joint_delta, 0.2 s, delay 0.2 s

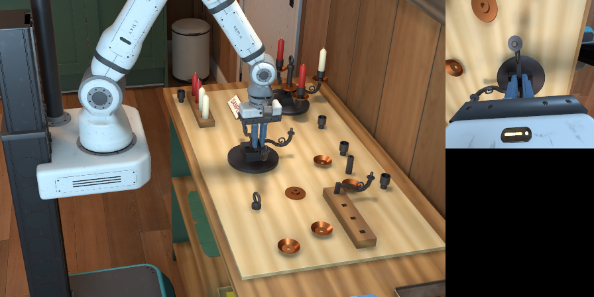R joints 12 23 124 0 32 79, 474 -86 95, 0 0 -100, -100 0 0, 10. Torso joints 489. Base. Camera -6 -1535 998, 22 83 -52, 97 -24 3

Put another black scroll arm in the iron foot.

R499513503501484500490 B500500500
